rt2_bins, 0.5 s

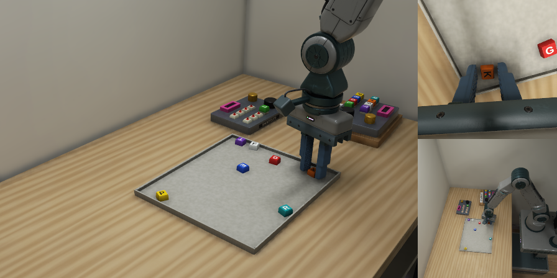R 433 1 840, -1 0 -100, 97 -24 -1, 27. Base. Camera 81 780 1318, 54 -71 -45, -79 -62 2

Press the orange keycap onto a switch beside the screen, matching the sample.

0 128 129 126 128 128 128 206 128 128 128
